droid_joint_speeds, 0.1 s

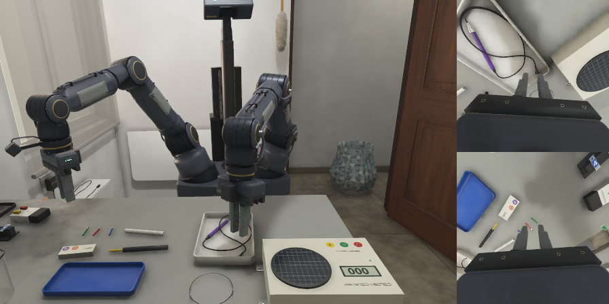R joints 13 28 -15 65 -12 79 21, 498 -465 128, 0 0 -100, -71 -70 0, 22. L joints -32 61 -14 49 -6 70 153, 624 -37 72, 15 -6 -99, 79 61 8, 20. Torso joints 374. Camera 1217 -98 454, -95 7 -31, 8 100 -3

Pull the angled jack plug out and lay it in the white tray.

[0.00, 0.00, 0.00, 0.00, 0.00, 0.00, 0.00, 0.80, -0.09, -0.16, -0.02, -0.29, 0.01, 0.47, -0.01, 0.82, 0.000]
